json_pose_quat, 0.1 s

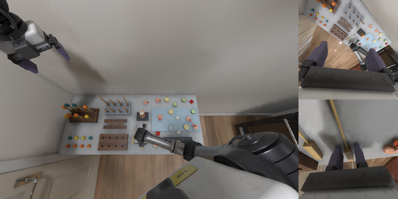R 232 22 17, -22 12 -97, -50 -87 0, 30. L 593 134 637, 0 0 -100, 0 -100 0, 94. Base. Head -30 69. Camera 208 -28 925, 31 -18 -93, -50 -86 0
{"right": {"position": [0.232, 0.022, 0.017], "rotation": [0.031, -0.958, 0.257, 0.125], "gripper": 0.030}, "left": {"position": [0.593, 0.134, 0.637], "rotation": [0.000, 1.000, 0.000, 0.000], "gripper": 0.094}, "base": [0.000, 0.000, 0.000], "head": [-0.526, 1.200]}

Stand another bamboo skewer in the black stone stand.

{"right": {"rotation": [0.032, -0.958, 0.257, 0.124], "gripper": 0.001}}
